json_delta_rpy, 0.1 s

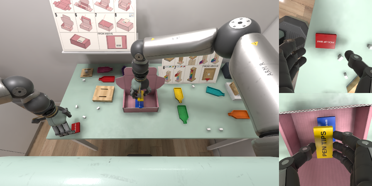R 511 -2 913, 0 0 -100, -1 100 0, 31, tips 0 -27 144, 23 22 146, 0 22 145, -23 20 146. L 338 384 884, -1 0 -100, 96 27 -1, 80, tips 0 49 145, 23 -48 147, 0 -48 146, -23 -48 146. Base. Head 0 56. Camera 126 2 1499, 56 0 -83, 0 -100 0

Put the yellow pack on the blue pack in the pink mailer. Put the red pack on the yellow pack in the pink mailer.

{"right": {"position": {"x": 0.0, "y": -1.1, "z": -10.8}, "grip": 0.13, "index": {"index_x": 0.0, "index_y": -1.4, "index_z": -0.2}}, "left": {"position": {"x": 0.2, "y": 0.7, "z": -11.0}, "grip": 0.64}}
